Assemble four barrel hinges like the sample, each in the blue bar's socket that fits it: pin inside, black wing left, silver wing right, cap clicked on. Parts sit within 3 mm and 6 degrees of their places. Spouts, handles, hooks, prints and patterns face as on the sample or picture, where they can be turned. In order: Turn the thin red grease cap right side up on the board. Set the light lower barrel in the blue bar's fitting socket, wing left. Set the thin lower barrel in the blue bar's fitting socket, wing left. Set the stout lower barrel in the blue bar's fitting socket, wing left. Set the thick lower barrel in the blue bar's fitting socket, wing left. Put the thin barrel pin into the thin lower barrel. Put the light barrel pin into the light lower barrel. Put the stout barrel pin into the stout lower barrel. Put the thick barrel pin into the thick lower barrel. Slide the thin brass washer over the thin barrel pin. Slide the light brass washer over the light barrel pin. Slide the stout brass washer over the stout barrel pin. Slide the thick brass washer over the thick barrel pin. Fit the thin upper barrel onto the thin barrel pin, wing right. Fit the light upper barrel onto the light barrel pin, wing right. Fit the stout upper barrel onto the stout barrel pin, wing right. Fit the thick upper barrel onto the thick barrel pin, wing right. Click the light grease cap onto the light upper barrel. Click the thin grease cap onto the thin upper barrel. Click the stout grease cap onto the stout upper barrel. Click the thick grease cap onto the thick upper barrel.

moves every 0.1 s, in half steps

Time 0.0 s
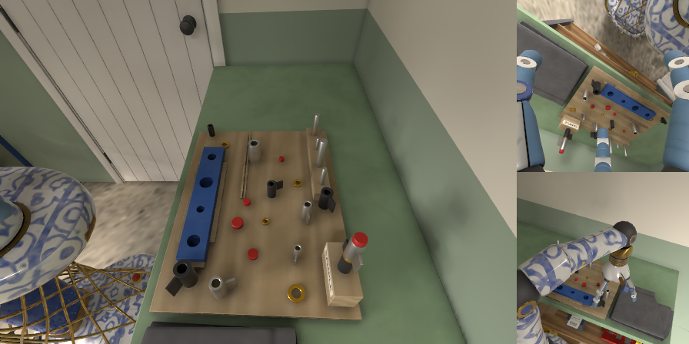C549 R416552276500600500496500600142t500418647i571541647m429541647e343492313

hold
B502503499
B506511498
B512522496
B519532494
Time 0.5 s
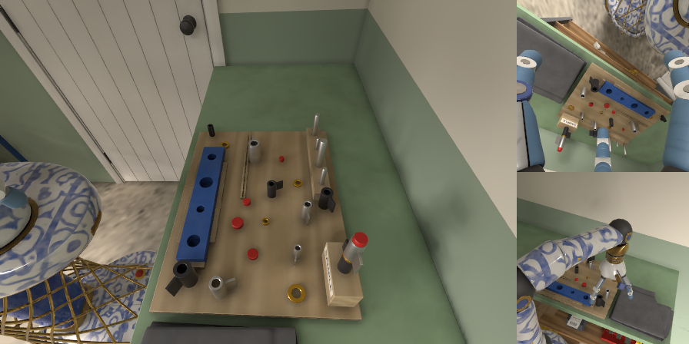C549 R418552282500600500497500600142t500418647i571541647m429541647e345492317

B525542491
B528548490
B531554489
B533557488
B534558488
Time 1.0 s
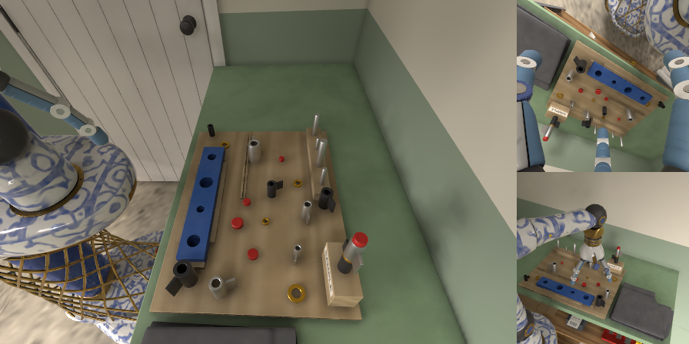C549 R432552306500600500501500600142t500418647i571541647m429541647e359492343

B533555489
B531552490
B527545491
B522538492
B516529494
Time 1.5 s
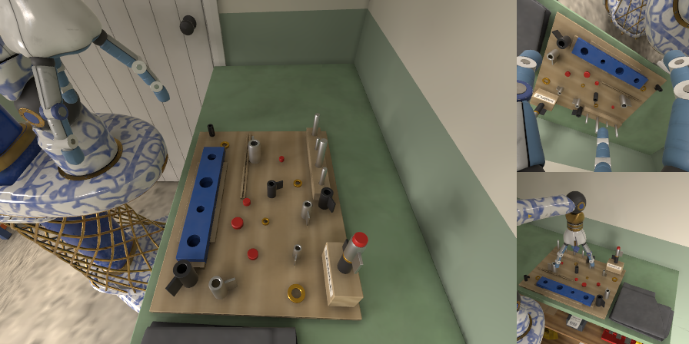C549 R445552328500600500504500600142t500418647i571541647m429541647e375492368

B510518496
hold
hold
hold
hold
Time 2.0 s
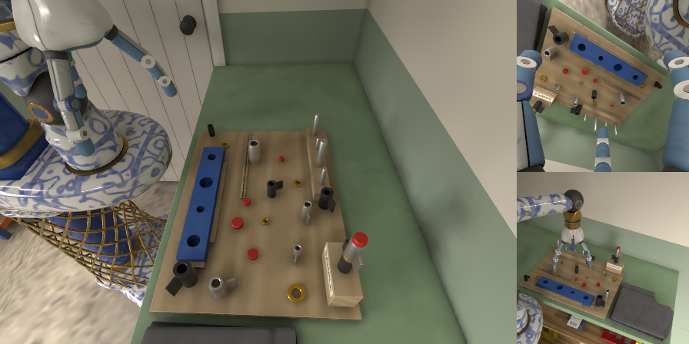C549 R446552330500600500505500600142t500418647i571541647m429541647e377492373

hold
hold
R503502501
R515516504500504500500t500506500i495497500m505497500
R533532510500510500500t500512500i490494500m510494500
R548548514500518500500t500511500i490494500m510494500
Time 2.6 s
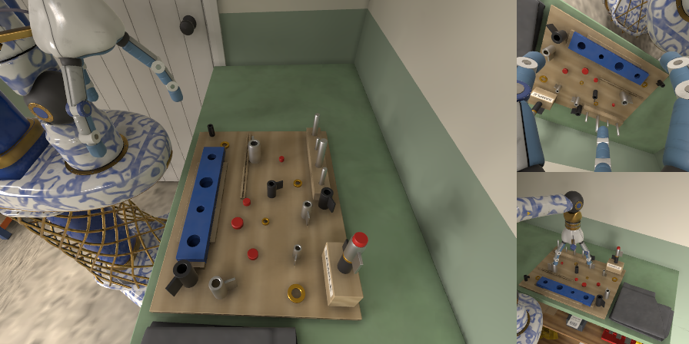C549 R450555331500600500508500600136t500424647i566538647m434538647e380492372

R557558517500524500500t500509499i491495499m509495499
R563564519500532500500t500506500i491495500m509495500
R563564519499536498500t500505500i490495500m510495500
R563564519501538497500t500506500i490494500m510494500
R561564520501538497500t500507500i490494500m510494500
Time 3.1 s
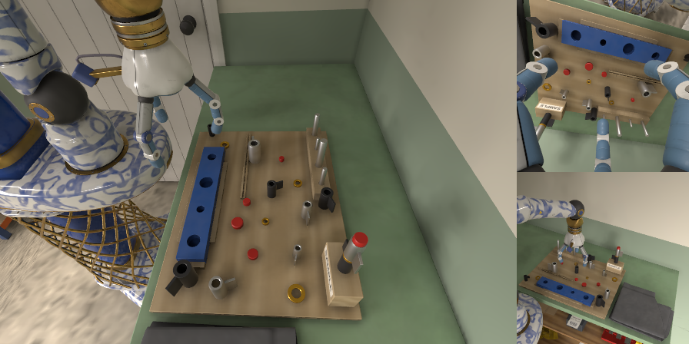C549 R465572336499600500536500593105t500436647i551530647m449530647e394492370

R563564519499540498500t500508500i490494500m510494500
R564564520499540498500t500508500i490494500m510494500
R563564519499538498500t500508500i490494500m510494500
R563564519501538497500t500508500i490494500m510494500
R563564519501538497500t500509500i489494500m511494500
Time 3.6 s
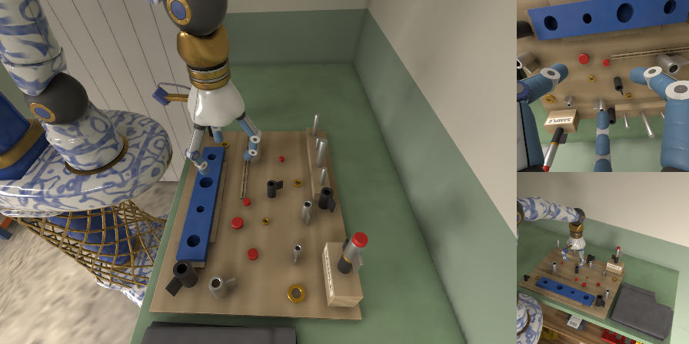C549 R482589341499600500566501575075t500448647i537521647m463521647e412496369

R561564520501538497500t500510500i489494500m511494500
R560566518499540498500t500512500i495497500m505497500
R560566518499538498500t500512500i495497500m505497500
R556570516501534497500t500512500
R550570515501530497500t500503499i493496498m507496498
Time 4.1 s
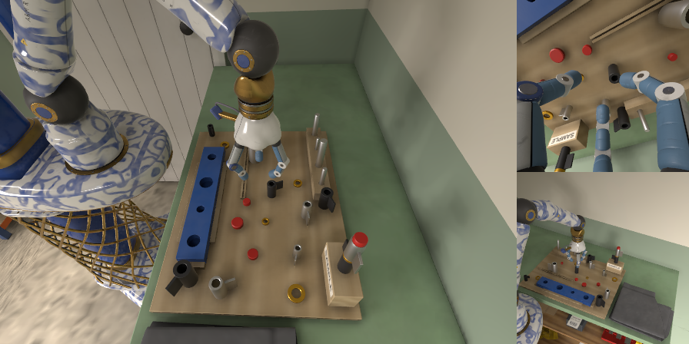C549 R497606346499600500587501549048t500465647i526515647m474515647e431504370

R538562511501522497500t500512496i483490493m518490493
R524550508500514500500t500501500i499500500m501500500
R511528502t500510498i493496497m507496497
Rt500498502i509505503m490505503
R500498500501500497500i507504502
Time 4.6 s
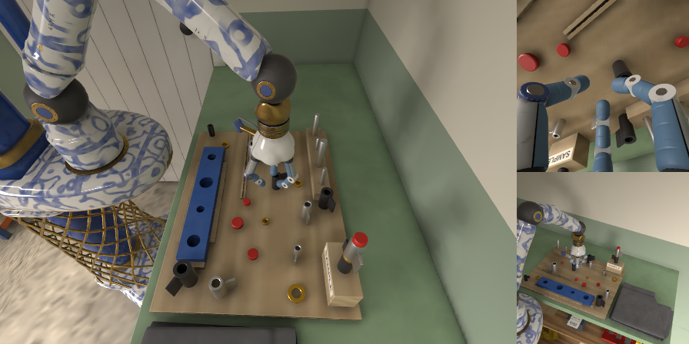C549 R503617348499600500592501538029t500474645i518510644m482510644e439510371

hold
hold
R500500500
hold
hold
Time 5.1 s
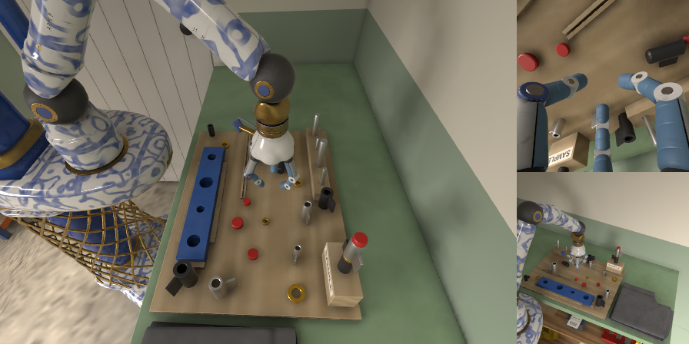C549 R503617348500600500592500538042t500471647i525515646m475514646e439510371

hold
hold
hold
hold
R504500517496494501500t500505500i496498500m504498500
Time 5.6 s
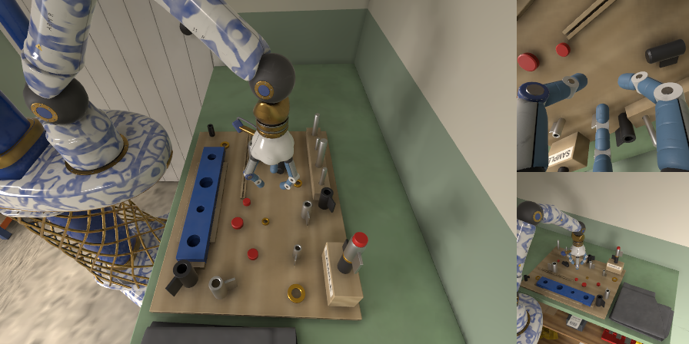C549 R503617348500600500592500538043t500471647i525515646m475514646e439510371

R508500531493488500500
R512500543486476500500t500505500i496498500
R513500544479468502500t500505500i496497500m504498500
R514500546472460504500i496498500m504498500
R514502546470456505500t500504498i495497498m505497498
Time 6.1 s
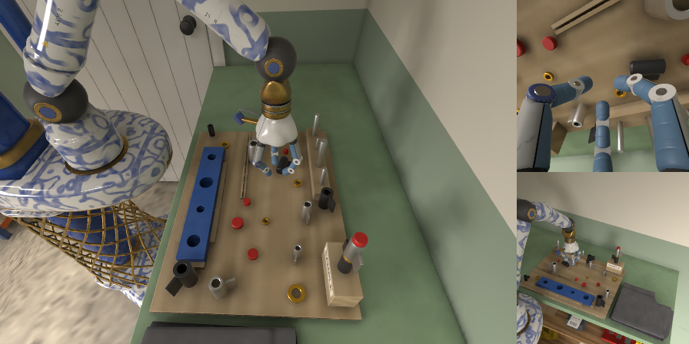C549 R506617357500599485581508558029t500478647i520512647m480512646e439510379

R512502547469454508500t500512495i485491493m515491493
R512500547469456511500t500502499i498499499m502499499
R512502547468456514500t500506498i492495497m508496497
R515502548469456515500t500494503i507504504m493504504
R514504546470458520500e514530561
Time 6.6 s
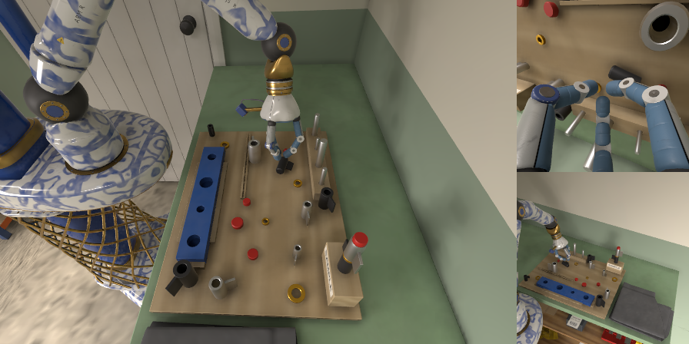C549 R509617369502591459550535580012t500485644i511507643m488507643e441514393

R514504546468460521500
R512508547469460523500
R510510544469462523500
R510514541471466524500t500499500
R512520540475472524500
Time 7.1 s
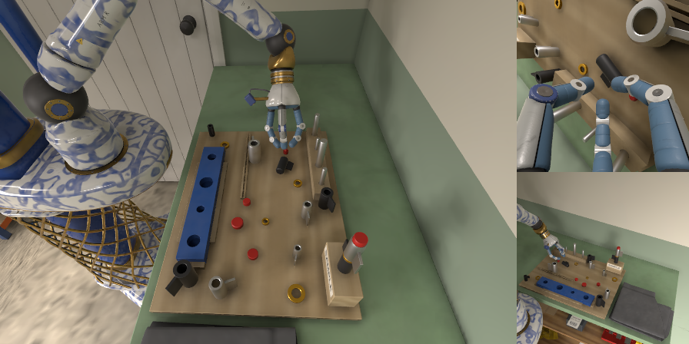C549 R512619380503577436511563577025t500479646i518510647m482510646e445524408

R509526532481480518500
R506528520488486510500
R502518511
R499506503498498501500
hold
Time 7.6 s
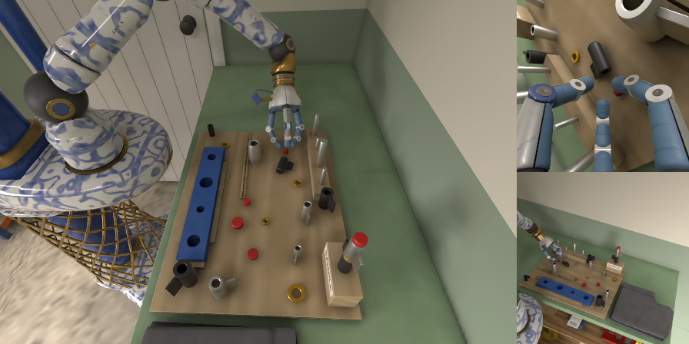C549 R514624385503570429497571570025t500479646i518510647m482510646e448532413

hold
Rt500508500
Rt500520493
Rt500526484
Rt500527479
Rt500523477
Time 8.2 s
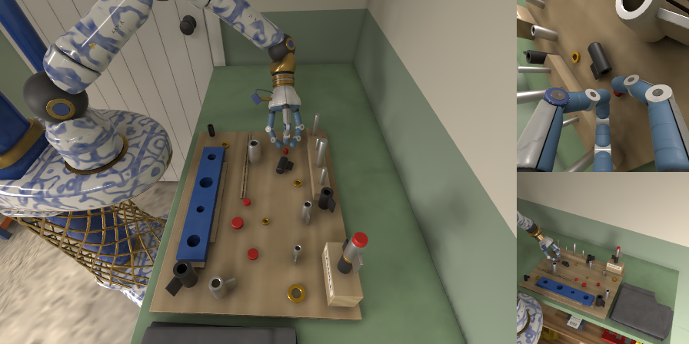C549 R514624385503571429497571571015t500505632i518510647m482510646e448532413

Rt500518481
Rt500515484
Rt500510484
hold
Rt500501494
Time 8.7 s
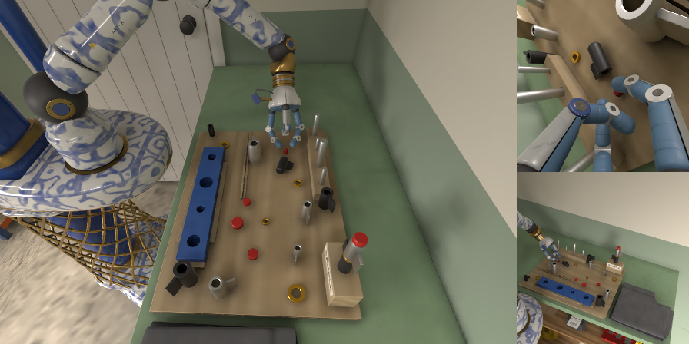C549 R514624385503571429497571571030t500528605i518510647m482510646e448532413

Rt500499496
Rt500499496
R500502500t500499500
R502508499t500499500
R502514499t500499500
R500518500
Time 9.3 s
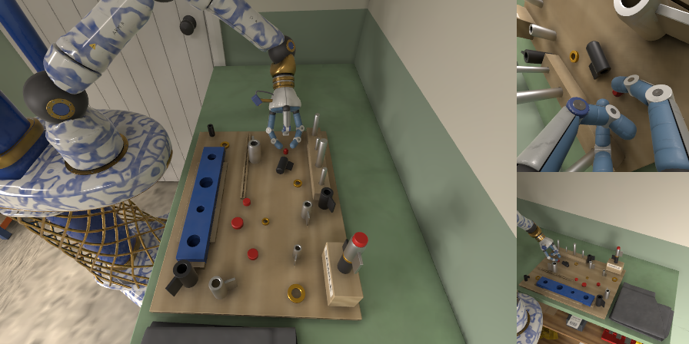C549 R514625385503571429497571571029t500527602i518510647m482510646e448533413

R500518500t500500498
R500518500t500500498
R500516500t500500498
R500510500
Rt500501499
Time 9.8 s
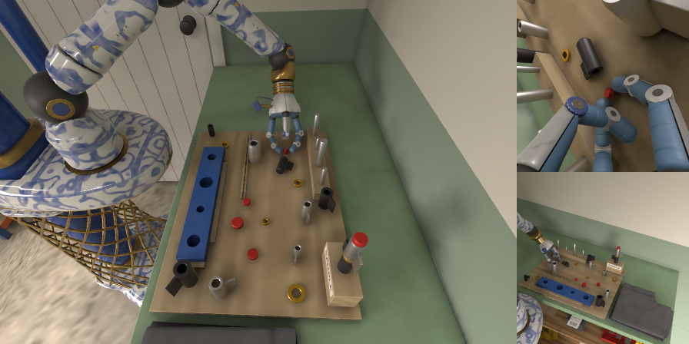C549 R514630385503571429497571570029t500527599i518510647m482510646e450535414

Rt500501500
Rt500501501
Rt500501502i497498500m503499500
Rt500501502
Rt500501503
Rt500500502i497499500m502498500
Ri497499500m502498500
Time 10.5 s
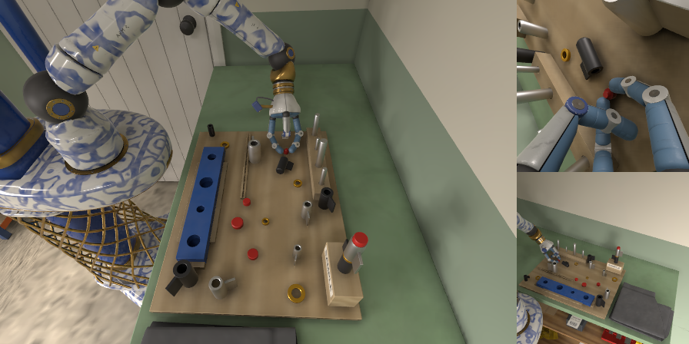C549 R514630385503571429497571571026t500529602i515508647m485509646e450535414

Ri497498500m502498500
Rt500500499m503499500
Ri497498500
Ri496498499m503500500
Rt500500501i495499499m504500500
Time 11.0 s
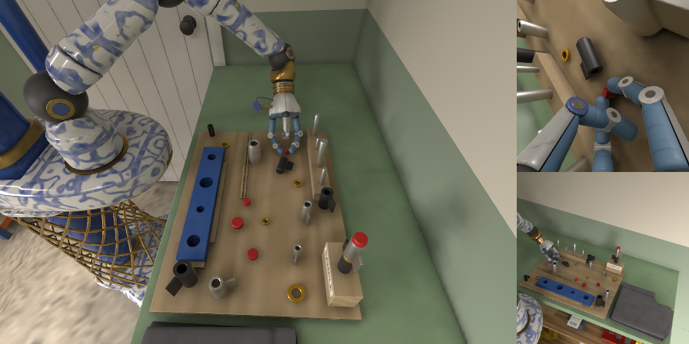C549 R514630385503571429497571571024t500528602i513507648m485508647e450535414

Ri494499498
Ri495501498m506500499
R499500498i495502498m507500497
hold
R500494500
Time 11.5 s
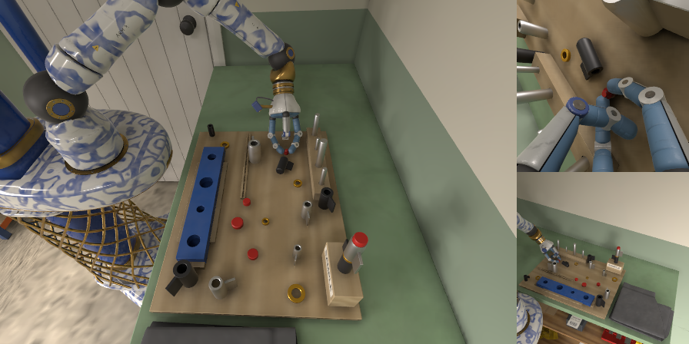C549 R514630385503571429497571571023t500528603i513508647m486508648e450535414

R500488500
R500484500
R500486500
R500492500
R500496500
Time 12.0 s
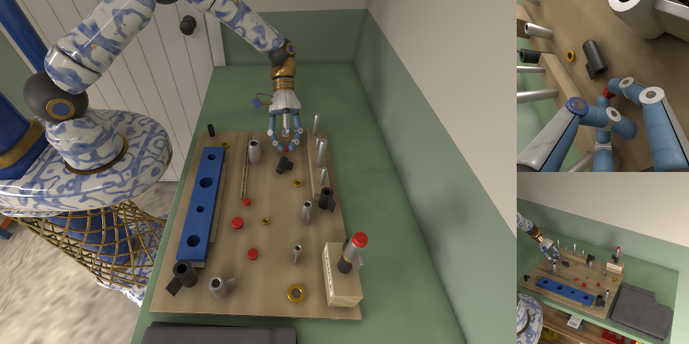C549 R514627385503571429497571571024t500528603i513508648m487509647e449533413

hold
hold
R499500503503500501500
R502502506507500500500
R503502508514500500500
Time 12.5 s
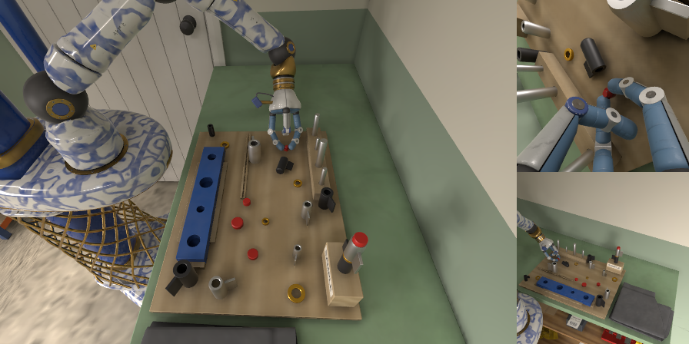C549 R514627386503573432497568573024t500528603i513508648m487509647e449533413

R502500506522500500500
R501500504528500503500
R502500506535500503500
R502500506539500501500
R501498504540500500500
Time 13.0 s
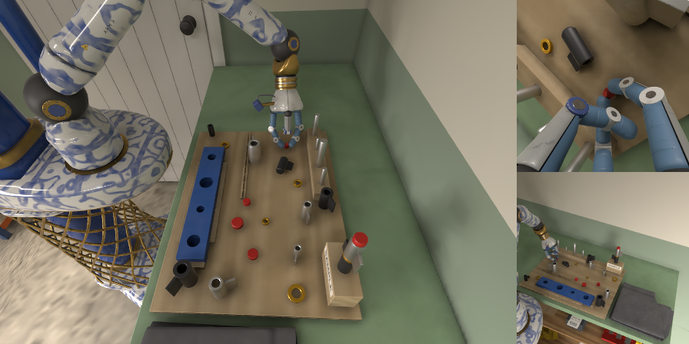C549 R514628388502589455496545589024t500528603i513508648m487509647e449525402

R501498504542500501500
R503500505542500501500
R502502503540500502500
R501502504542500501500
R501502504543500503500
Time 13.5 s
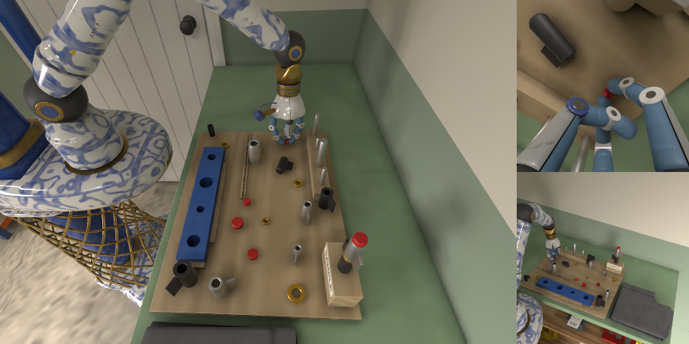C549 R515628391501599490496510599024t500528603i513508648m487509647e449519386

R502502503543500503500
R502502503542500501500
R501502504542498501500
R501504504542498501500
R502504503542500501500
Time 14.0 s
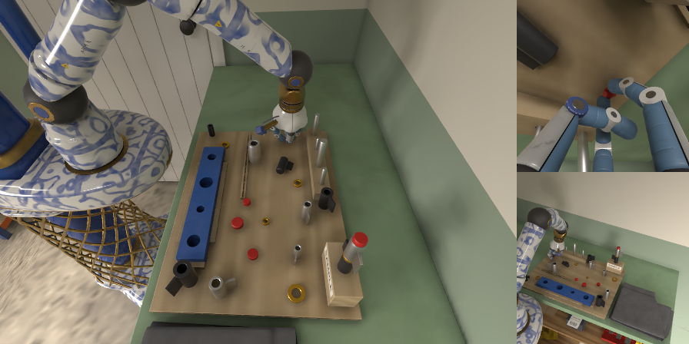C549 R515629393499597526495474596024t500528603i513508648m487509647e450520368

R501504504542500501500
R501504504542500501500
R501506504542500501500e510536436
R501506504540500502500
R502504506534500501500
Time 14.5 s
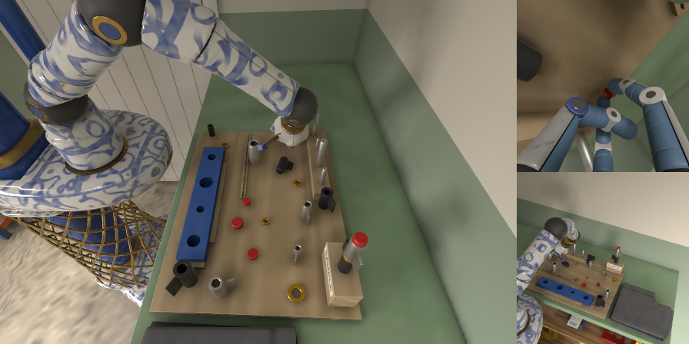C549 R515630395498582558496442581024t500528603i513508648m487509647e452528351

R502504506527500501500
R500506507520500501500
R500508507513500501500
R501512504507500500500
R499516503
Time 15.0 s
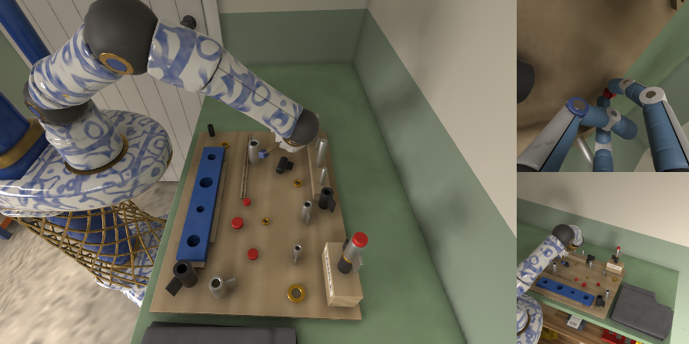C549 R516632397497573568496432573024t500528603i513508648m487509647e454535344

R500512500
hold
Ri499498499m502498499
Rm504496498
Ri503502500m497501500
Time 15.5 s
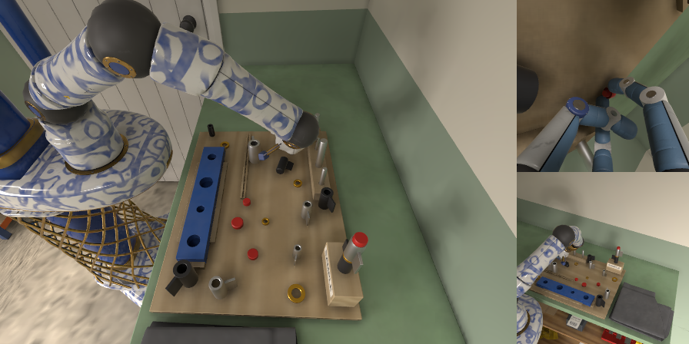C549 R516633397497573568496432573024t500528603i514508647m486507647e455536343

Rt500500499i502502500m498502500
Ri502503500m499504500
Ri502502499m498503499
Ri503501500m498502500
Rt500500501i503501500m497501500
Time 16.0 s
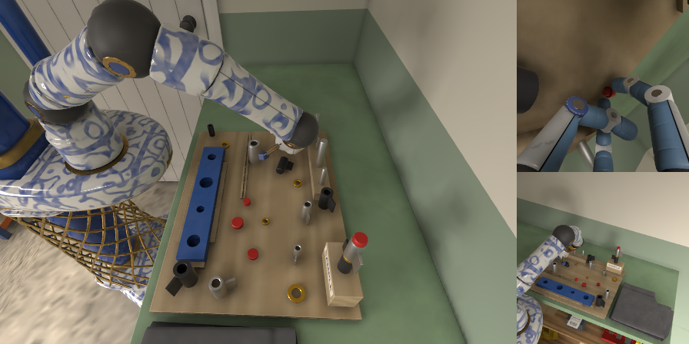C549 R516633397497573568496432573030t500528602i517511647m483511647e455536343

Ri503501500m497501500
Rm497501500
Rt500500499m497501499
Rm497501500
hold
Rt500500501
Rt500500501
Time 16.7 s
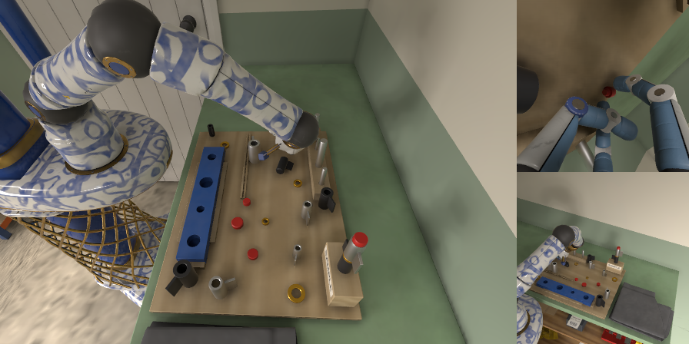C549 R516633397497573568496432573034t500528602i519512647m479512647e455536343

R498498501
R498486501
R500474500t500500499
R500470500
R500474500
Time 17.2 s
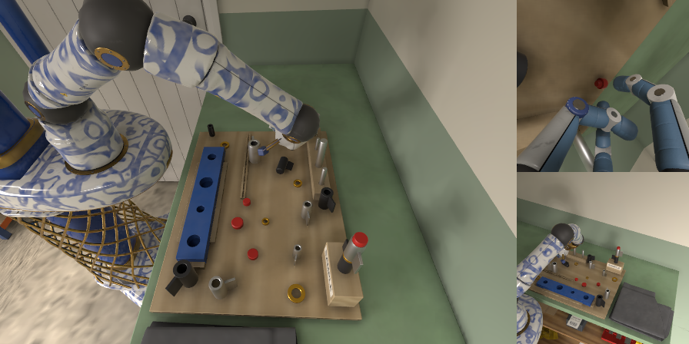C549 R515628397497573568496432573034t500528602i519512647m479512647e453533344

R500482500t500500501
Rt500500501
hold
hold
R500500500497500499500t500500499
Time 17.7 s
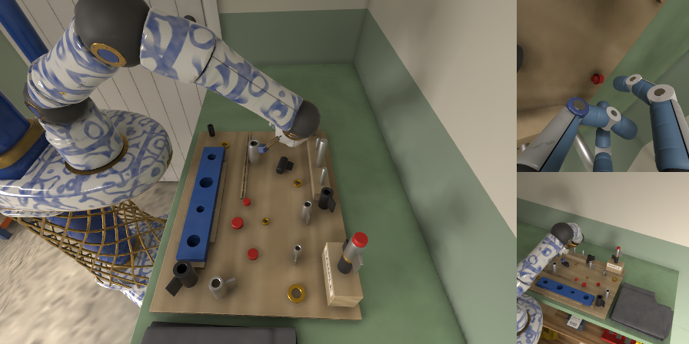C549 R515626397497573568496432573034t500528603i519512647m479512647e453532344

R501498502493500500500
R499496503487500499500
R499496506483500499500t500500501
R499496506476500499500t500500501
R499496506468500499500
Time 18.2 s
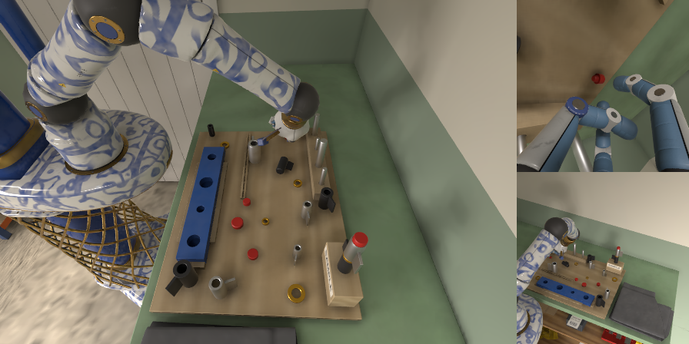C549 R515626398498583556496444583034t500528603i519512647m479512647e452527350

R499496506464500500500
R499496506463500498500t500500499
R500496507461500499500
R500496507461500499500
R500498507461500499500
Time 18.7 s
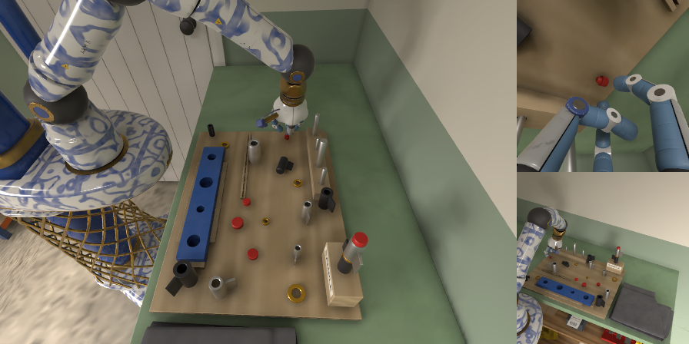C549 R515626398499597525495475597035t500529602i519512647m479512647e450520367

R500498507460500498500t500500501
R500496507460500498500
R500496507463500498500
R499498506463500498500t500500499
R499500506461500499500
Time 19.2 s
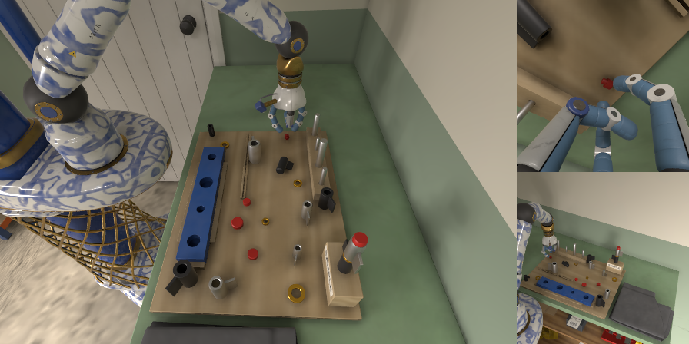C549 R515625399501600492495508600035t500529602i519512647m479512647e448519385

R500500507461500499500
R500500507461500499500t500500501
R499500506460500498500t500500501
R499500506460500498500
R499500506461500499500
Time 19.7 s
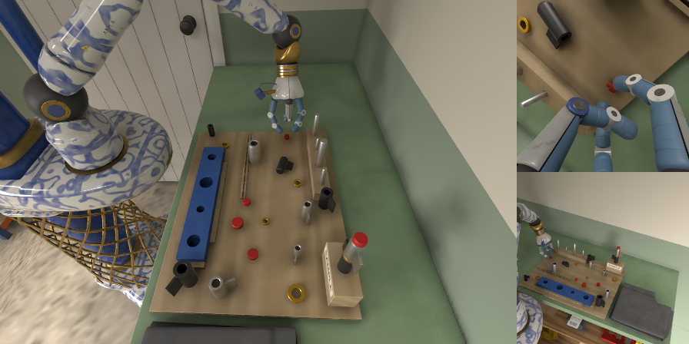C549 R515625399502591458496542591035t500529603i519512647m479512647e448525401

R499500506463500498500t500500499
R500500507463500498500
R500500507466500499500
R499500506471500500500t500500501
R498500504477500498500
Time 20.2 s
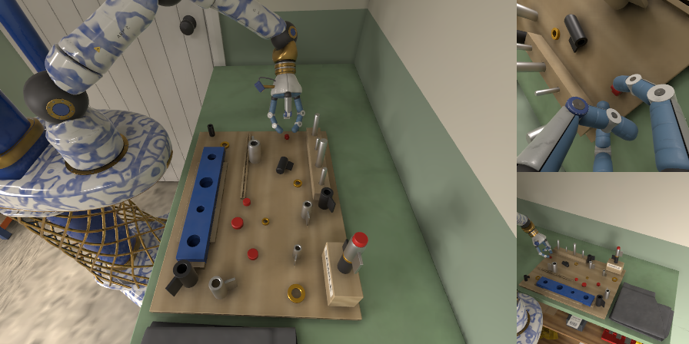C549 R515624400503575434496566575035t500529602i519512647m479512647e449535414

R499500503484500498500
R499500503490500499500
Rt500500499
hold
hold
R501506497
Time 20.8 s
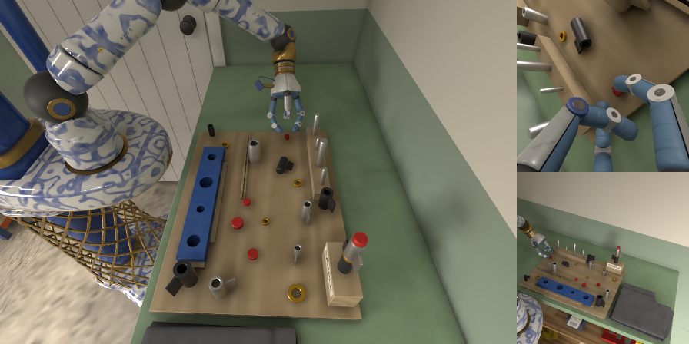C549 R515624400504571429497571571035t500529602i519512647m479512647e449538417

R501514497t500500501
R501518497
R500518500
R500516500t500500499
R500516500
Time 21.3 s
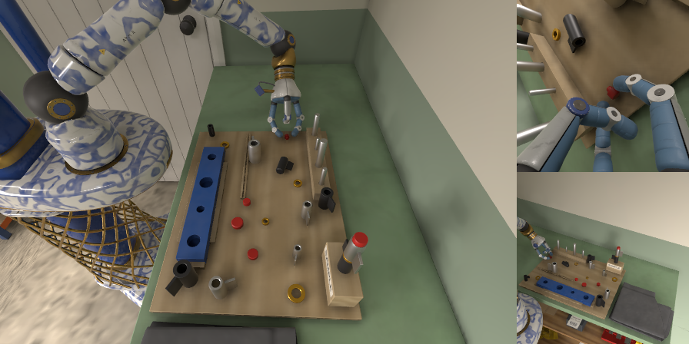C549 R515628400503571429496571571035t500529603i519512647m479512647e450540418

hold
Rt500500501
R500500500
hold
Ri498498501
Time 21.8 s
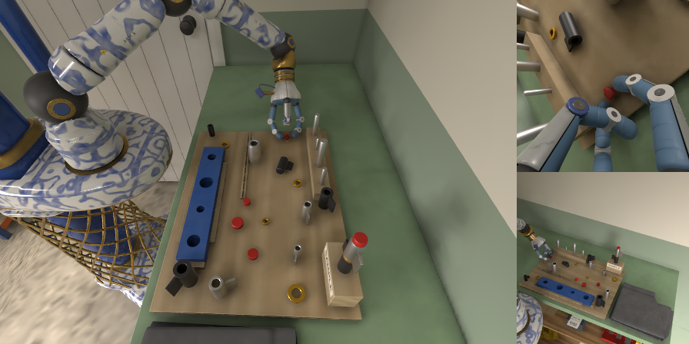C549 R516629400504571429497571571034t500529603i519512647m479512647e451541418

Rt500500499m503499500
hold
Ri497498500
Ri496498499
Ri496498499
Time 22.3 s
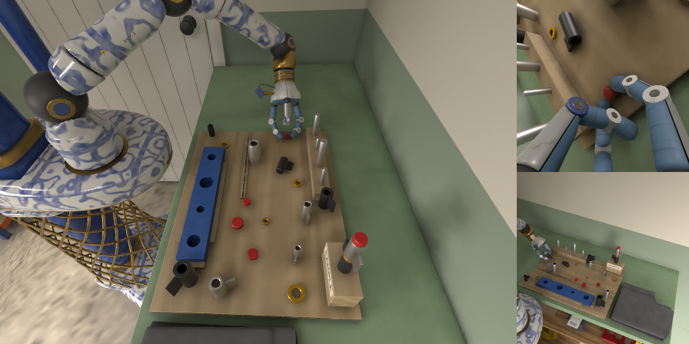C549 R516629400504571429497571571030t500529602i516509648m482511647e451541418

Rt500500501i496498499
Ri497498499
Rt500499500m500500501
hold
Rt500500499
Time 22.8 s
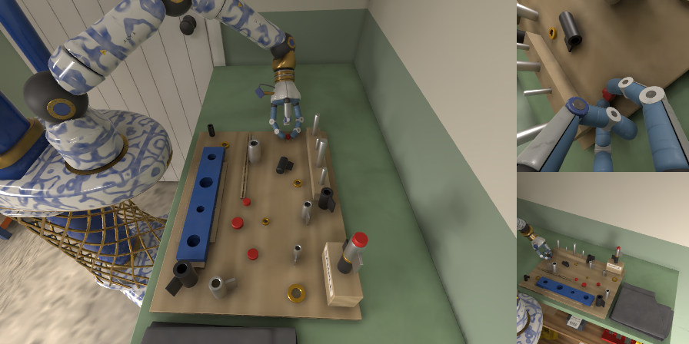C549 R516629400504571429497571571026t500528602i512507647m482511647e451541418

Rt500501500
Rm501500500
R499498498
R499494498
R500488500t500499500
R500486500t500499499
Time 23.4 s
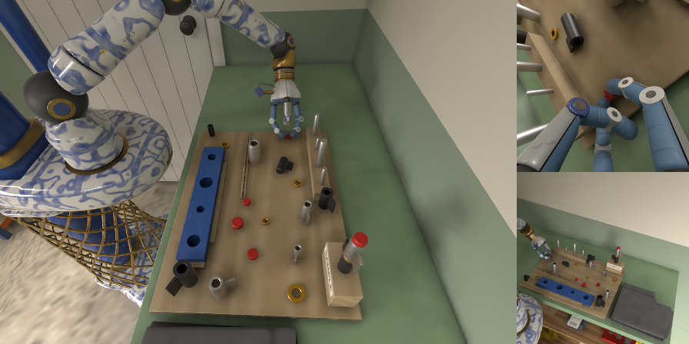C549 R515628400504571429497571571026t500529602i512507646m482511647e450540418

R500486500t500499500
hold
R500496500t500500501
hold
hold
R499500498503500501500t500500499
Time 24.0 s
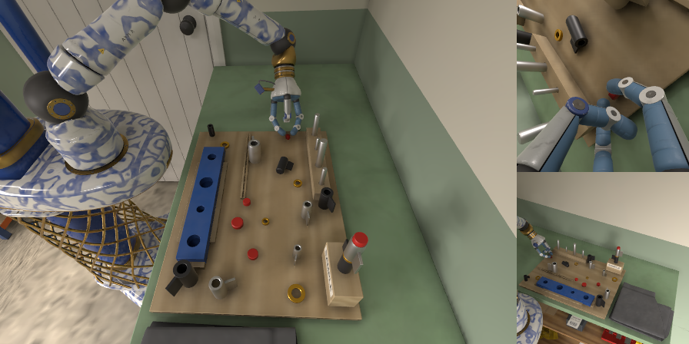C549 R515626400504571429497571571026t500528603i512507646m482511647e450539417

R501502497507500500500
R501502497513500501500
R499502496517500501500t500500501
R499500496526500500500
R500500493532500501500
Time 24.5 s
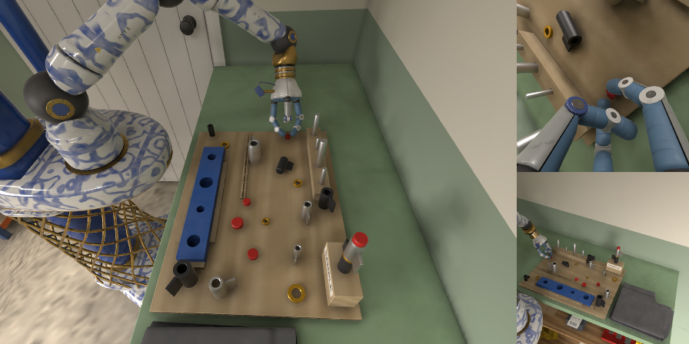C549 R515627400503579439496561579026t500528602i512507646m482511647e450534412

R501498494537500502500
R501500494540500502500t500500499
R501500494540500502500
R500500493539500501500
R500500493539500501500
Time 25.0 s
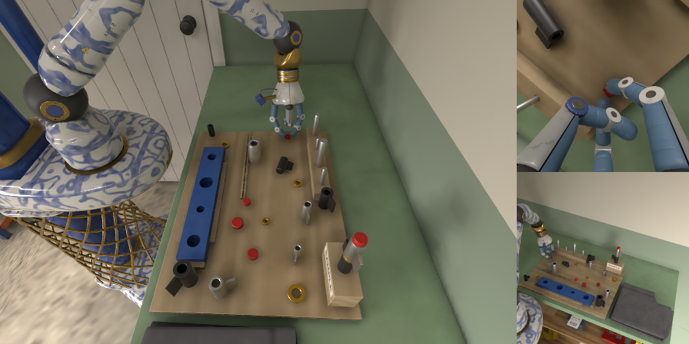C549 R516628399502595469495531595026t500528602i512507646m483511647e450524397

R500500493540500502500t500500501
R500502493540500502500e501484437
R500502493540500502500
R500502493539500501500t500500499
R500502493540500502500
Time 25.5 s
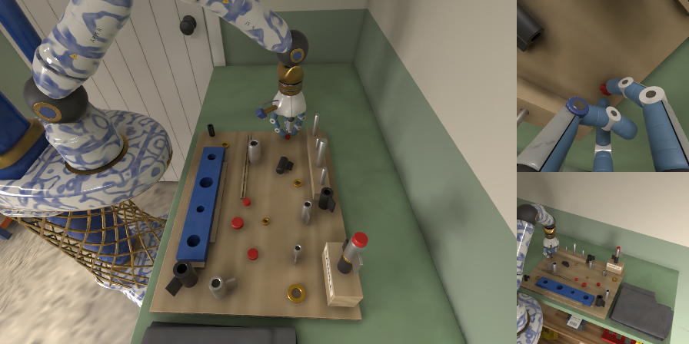C549 R516629398500600504495496600026t500528602i512507646m483511647e450520380

R500504493540498502500
R500504493540498502500t500500501
R500504493542500501500t500500501
R500504493542500501500
R500506493539500501500
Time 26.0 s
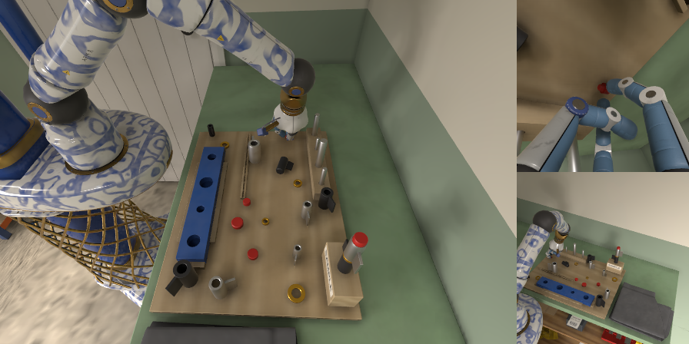C549 R516629398498592538495462592026t500528603i512507646m483511647e452524361

R500506493539500501500t500500499
R499504496539500501500
R500504493537500502500
R501504494532500501500t500500501
R499506496524500501500t500500501
